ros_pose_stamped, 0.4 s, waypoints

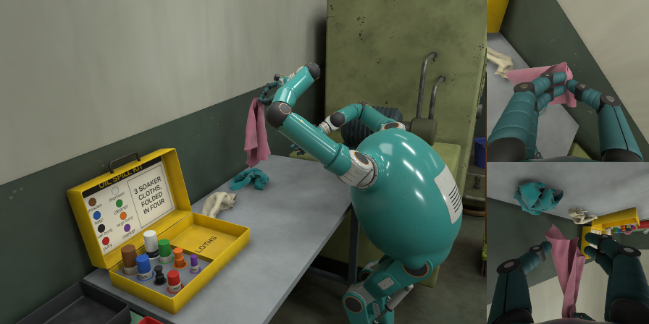R 444 13 1043, 52 71 -47, -80 59 0, 50, tips 0 -33 145, 12 34 146, -12 33 147. L 528 145 1296, 84 27 -46, 53 -59 62, 0, tips 0 6 141, 12 -10 145, -12 -10 145. Base. Camera -412 1448 1643, 59 -72 -37, -79 -61 -6
right_pose: {position: {x: 0.4439, y: 0.0131, z: 1.0426}, orientation: {x: -0.385, y: 0.765, z: 0.234, w: 0.461}}
right_gripper: {position: 0.0497}
right_thumb: {thumb_x: 0.0000, thumb_y: -0.0335, thumb_z: 0.1452}
right_index: {index_x: 0.0115, index_y: 0.0335, index_z: 0.1464}
right_middle: {middle_x: -0.0115, middle_y: 0.0330, middle_z: 0.1467}
left_pose: {position: {x: 0.5275, y: 0.1446, z: 1.2965}, orientation: {x: 0.733, y: 0.440, z: 0.505, w: 0.117}}
left_gripper: {position: 0.0000}
left_thumb: {thumb_x: 0.0000, thumb_y: 0.0057, thumb_z: 0.1414}
left_index: {index_x: 0.0115, index_y: -0.0099, index_z: 0.1451}
left_middle: {middle_x: -0.0115, middle_y: -0.0099, middle_z: 0.1450}
base: {forward: 0.0000, left: 0.0000, turn_left: 0.000}

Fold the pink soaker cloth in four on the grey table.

right_pose: {position: {x: 0.4502, y: 0.0555, z: 1.0423}, orientation: {x: -0.364, y: 0.756, z: 0.236, w: 0.490}}
right_gripper: {position: 0.0509}
right_thumb: {thumb_x: 0.0000, thumb_y: -0.0344, thumb_z: 0.1452}
right_index: {index_x: 0.0115, index_y: 0.0346, index_z: 0.1463}
right_middle: {middle_x: -0.0115, middle_y: 0.0341, middle_z: 0.1466}
left_pose: {position: {x: 0.5418, y: 0.1620, z: 1.2977}, orientation: {x: 0.705, y: 0.476, z: 0.516, w: 0.101}}
left_thumb: {thumb_x: 0.0000, thumb_y: -0.0162, thumb_z: 0.1280}
left_index: {index_x: 0.0115, index_y: 0.0103, index_z: 0.1342}
left_middle: {middle_x: -0.0115, middle_y: 0.0116, middle_z: 0.1339}
base: {forward: 0.0000, left: -0.0005, turn_left: 0.000}
